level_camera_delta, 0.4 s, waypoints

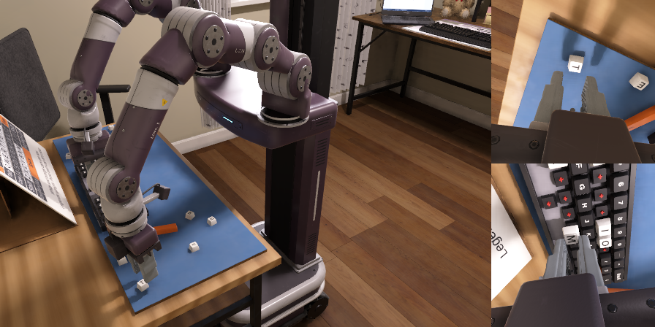R -364 571 810, 5 100 -8, 86 0 51, 14. L -200 590 543, 7 100 7, -73 0 68, 25. Base. Camera 1399, 0 54 84, 100 1 0

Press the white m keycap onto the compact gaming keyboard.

R501515499499500500498 L499515501500499500500 B500500500
